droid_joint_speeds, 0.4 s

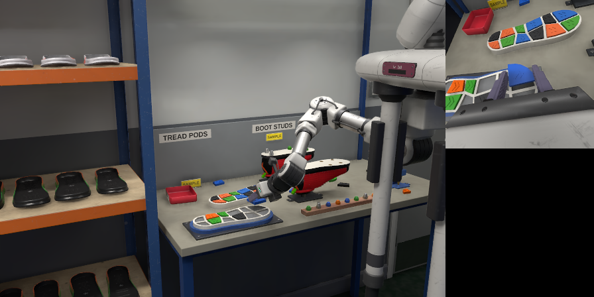R joints -22 104 -112 129 -134 99 133, 466 428 73, 74 30 -60, 38 -93 0, 51. Torso joints 630. Base. Camera -907 768 597, 96 -15 -23, -16 -99 -2

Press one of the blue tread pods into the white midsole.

[-0.03, -0.03, -0.03, -0.03, -0.02, 0.00, 0.01, 0.63, 0.003, 0.000, 0.000, 0.000]
